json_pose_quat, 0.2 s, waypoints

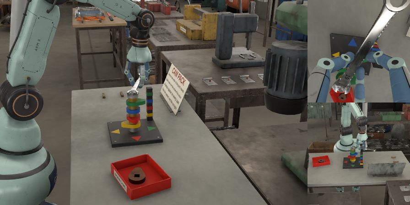R 375 163 178, -7 2 -100, 92 -38 -8, 26, tips 0 -18 149, 19 12 147, -18 14 147. Base. Camera 186 -1155 640, 17 91 -38, 98 -19 0
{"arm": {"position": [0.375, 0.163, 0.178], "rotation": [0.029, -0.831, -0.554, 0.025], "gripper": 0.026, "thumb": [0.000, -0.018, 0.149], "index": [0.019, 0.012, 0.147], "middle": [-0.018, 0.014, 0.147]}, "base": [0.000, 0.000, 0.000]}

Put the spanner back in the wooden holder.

{"arm": {"position": [0.370, 0.165, 0.179], "rotation": [0.028, -0.805, -0.592, 0.024], "gripper": 0.011, "thumb": [0.000, 0.000, 0.141], "index": [0.019, 0.010, 0.146], "middle": [-0.018, 0.010, 0.146]}}
